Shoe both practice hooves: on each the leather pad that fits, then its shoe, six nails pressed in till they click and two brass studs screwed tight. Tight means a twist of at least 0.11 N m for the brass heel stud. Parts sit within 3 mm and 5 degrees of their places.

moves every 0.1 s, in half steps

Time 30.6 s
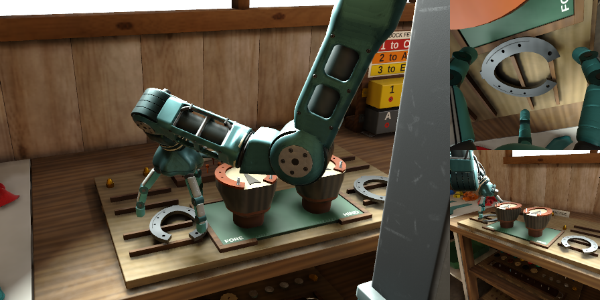C522 R478617458500600500458500409144t500419653i570540653m430540653e531566418

R497546497
R494532489
R491514481
R488502475
R488500475
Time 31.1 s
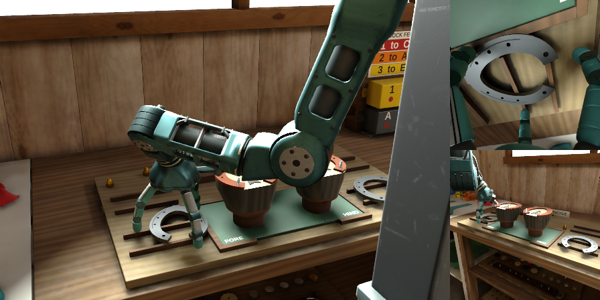C522 R476622454500600501458501409146t500417652i570540653m430540653e531566417

R486500474
R488502475t500503501
R492502482t500504501
hold
Rt500505501
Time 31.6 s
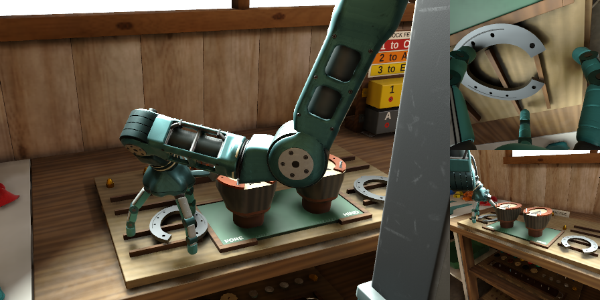C522 R474622450500600501458501409146t500418652i570540653m430540653e529566415

hold
Rt500505501
R500498503
R502494507496500502500
R506494517
R514496529
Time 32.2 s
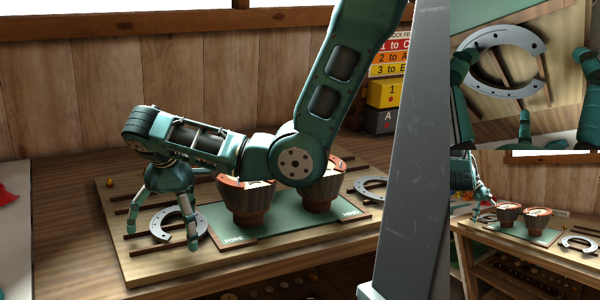C522 R474621451500600500458500409142t500422653i570540653m430540653e530566416

R518500536t500498500
R518504536t500497500
R512508525
R505512513
R500510503
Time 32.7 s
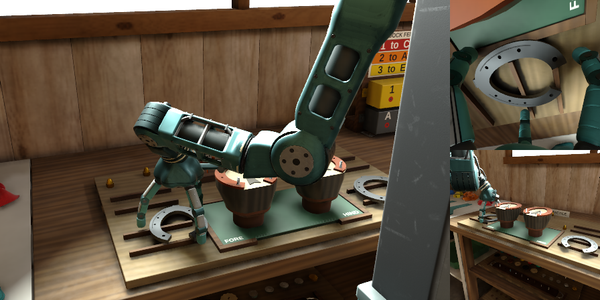C522 R478622458500600499458499409144t500420653i570540653m430540653e531566418

R497506494
R494502486
R491500481
R489500473
R486502465
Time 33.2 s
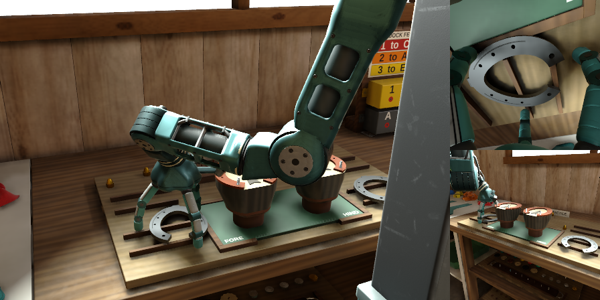C522 R476623455500600500457499410146t500418652i570540653m430540653e531566417

R488502466m500500499
R486502471t500506502
R489502479t500512503
Rt500514504
Rt500513504
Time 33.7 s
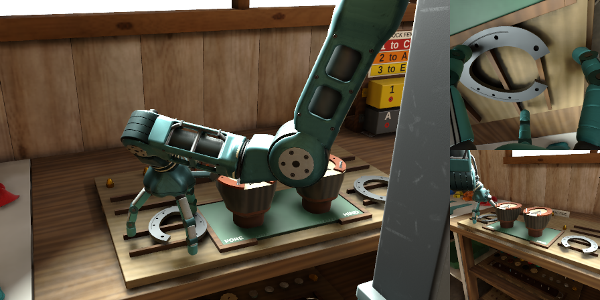C522 R474622450500600501458501409148t500414650i570540653m431540652e529566416

Rt500513504m500500501
Rt500513504
R498502496t500514504
R499494499494496500500
R502492510493486502500t500512503
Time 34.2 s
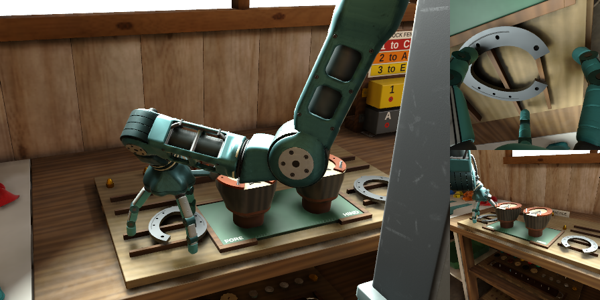C522 R474622450501600502458502409144t500420653i570540653m430540653e529566416

R506494522492474503500
R511498532493466502500t500503500
R513502536494464503500t500499500
R511506532494468503500t500496499
R509508525496476502500t500494499
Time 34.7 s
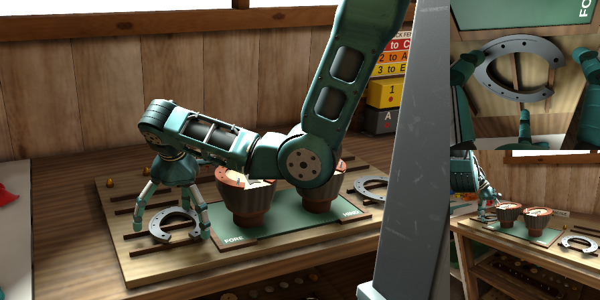C522 R476621457500600497484497401139t500428654i570540653m430540653e534567417

R505514515497484500500t500494499
R500518506t500494499
R499516501t500496499
R500512500
hold
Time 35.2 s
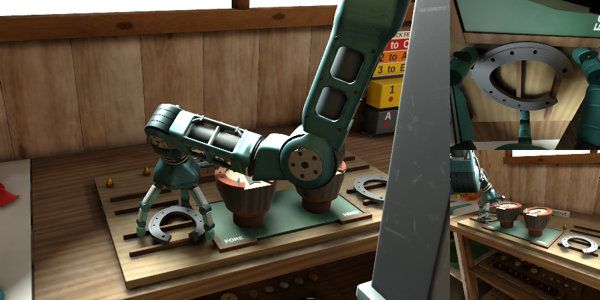C522 R476624459500600495491495401144t500420653i570540652m430540653e535567417

R501504499
hold
Rt500505500i496498500m503499500
Rt500510500i492495500m507496500
Rt500511500i489494501m509495500
Rt500502501i495497502m502499501
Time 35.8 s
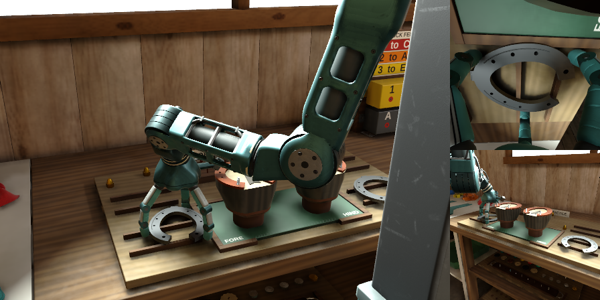C522 R477625459500600495490495401130t500427652i564537652m438536653e535567417

Rt500507503i489494504m509495503
Rt500517503i477486503m522487503
Rt500522502i470483502m529483502
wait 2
R499496499
R497490497501500501500
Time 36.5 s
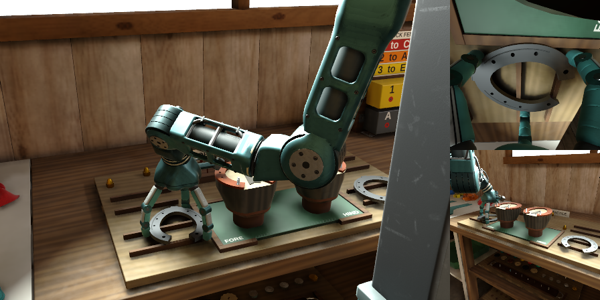C522 R477624459500600496490496401126t500428654i562536654m439535655e535567417

R494488492503500500500
R490486488
R487490479
R485494475503500500500
R488500475
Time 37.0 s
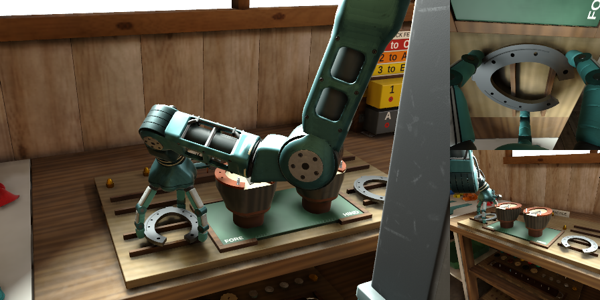C522 R474623455500600497490497401126t500429654i562536654m439535655e534567416

R491504481
R494506489
R497508497t500515502i479488502m521487502
Rt500505501i493496501m507496501
Rt500499500i501500500m499500500
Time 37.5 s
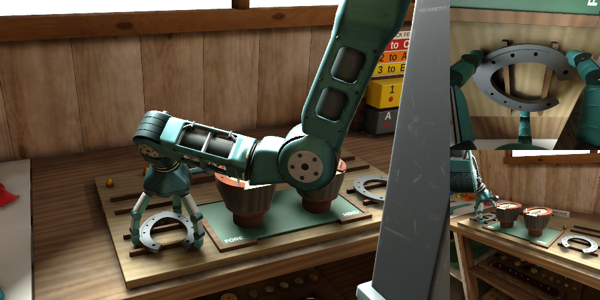C522 R473624452500600498490498400126t500428654i562536654m438536655e534567415

R501502499t500499500i501501500m499501500
Rt500498500i501501501m499501501
Rt500498500i502501501m499501501
Rt500493499i505503500m496502500
Rt500492499i505503499m494503499
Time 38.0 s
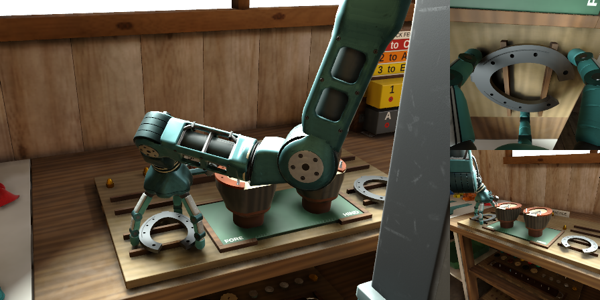C522 R473624452500600498490498400136t500424654i566538654m435538655e534567415

Rt500494499i504502498m494503498
Ri503502498m497502498
Ri502501499
R503498500503508500500
R503494497504520501500i501501500
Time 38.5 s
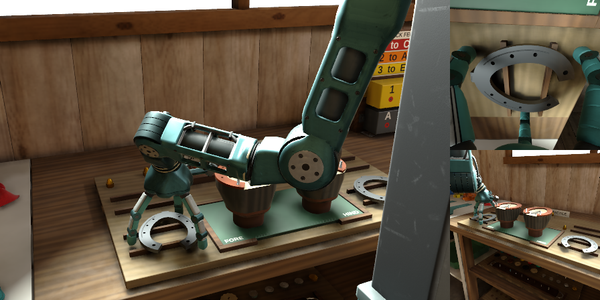C522 R473624452500600498488498401147t500418653i571541652m430541653e534567415

R503494494504528501500m499501500
R503496494501532501500
R503500494500530500500
R501502496499526499500
hold
